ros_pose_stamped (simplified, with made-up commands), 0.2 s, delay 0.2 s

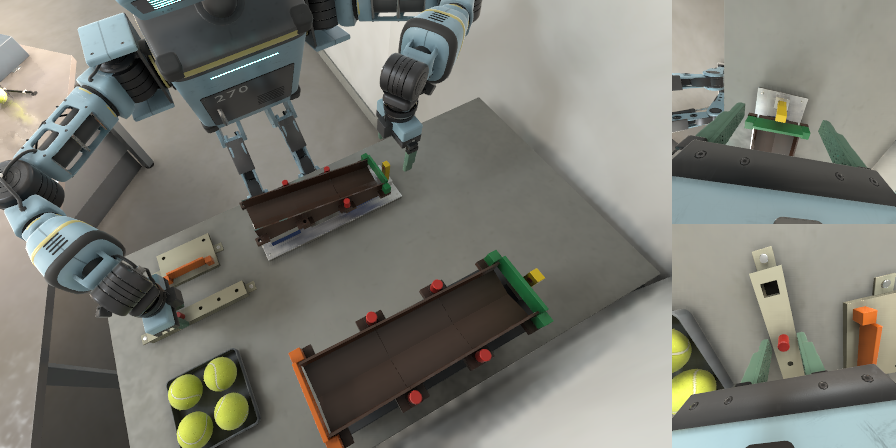R 569 -378 38, 0 0 -100, -100 0 0, 36. L 470 239 140, -1 0 -100, 100 0 -1, 104. Base. Camera 906 -89 794, -44 15 -89, 45 89 -7
right_pose: {position: {x: 0.5691, y: -0.3779, z: 0.0382}, orientation: {x: -0.706, y: 0.708, z: 0.001, w: 0.001}}
right_gripper: {position: 0.0364}
left_pose: {position: {x: 0.4695, y: 0.2386, z: 0.1397}, orientation: {x: -0.707, y: -0.707, z: 0.001, w: 0.003}}
left_gripper: {position: 0.1037}
base: {forward: 0.0000, left: 0.0000, turn_left: 0.000}

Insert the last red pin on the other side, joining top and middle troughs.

right_gripper: {position: 0.0034}
base: {forward: -0.0001, left: 0.0002, turn_left: 0.000}
